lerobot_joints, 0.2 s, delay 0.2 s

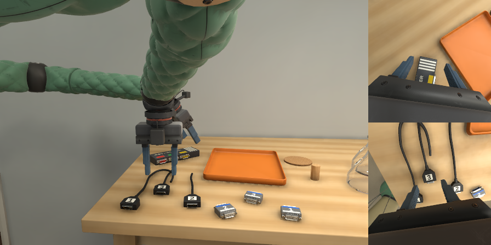R joints 103 31 -111 104 -83 74 16, 753 -52 66, 0 -1 -100, 81 -59 0, 56. L joints 87 36 -93 88 61 -65 58, 988 166 71, 53 -1 -85, -2 -100 0, 78. Torso joints 574. Camera 458 -627 313, 53 83 -19, 84 -54 -1
{"right_j1.pos": 102.8, "right_j2.pos": 30.9, "right_j3.pos": -110.9, "right_j4.pos": 104.1, "right_j5.pos": -83.1, "right_j6.pos": 73.9, "right_j7.pos": 16.3, "right_grip.pos": 51, "left_j1.pos": 87.4, "left_j2.pos": 36.4, "left_j3.pos": -93.2, "left_j4.pos": 87.8, "left_j5.pos": 60.7, "left_j6.pos": -65.5, "left_j7.pos": 57.7, "left_grip.pos": 71, "t1.pos": 574.4}

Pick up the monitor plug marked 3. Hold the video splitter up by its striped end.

{"right_j1.pos": 102.5, "right_j2.pos": 30.8, "right_j3.pos": -110.9, "right_j4.pos": 104.0, "right_j5.pos": -83.3, "right_j6.pos": 73.8, "right_j7.pos": 16.4, "right_grip.pos": 51, "left_j1.pos": 87.1, "left_j2.pos": 36.4, "left_j3.pos": -93.2, "left_j4.pos": 87.8, "left_j5.pos": 60.5, "left_j6.pos": -65.4, "left_j7.pos": 57.8, "left_grip.pos": 71, "t1.pos": 574.3}
